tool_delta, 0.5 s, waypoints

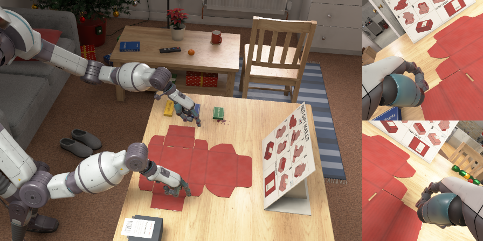R -25 1324 1100, 0 100 0, 99 0 -13, 0, tips 45 98 116, 40 137 149, 7 49 86. L 35 1326 1573, 0 100 -1, -99 0 13, 0, tips 44 -96 117, 40 -136 150, 7 -50 80. Base. Camera 2161, 1 64 76, 100 -2 0

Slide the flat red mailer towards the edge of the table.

R499507526500500500500t500498501i500499500m500501495 L500494526t501499500i500500500m500500500 B500500500
